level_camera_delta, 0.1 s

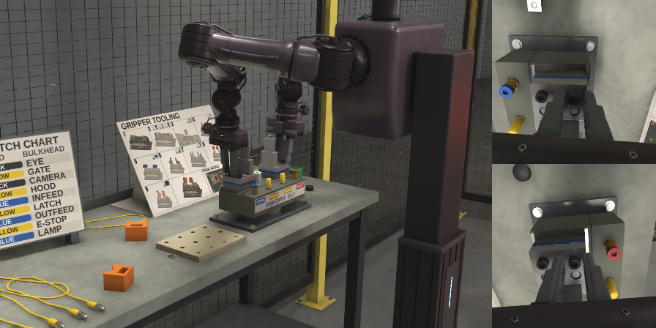R 121 516 2046, -5 100 -7, 79 0 -62, 20. L -39 517 1900, 5 100 6, -74 0 67, 20. Base. Camera 657, 0 25 97, 100 -1 0

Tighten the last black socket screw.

R500500500500445500500 L500501500500445500500 B500500500
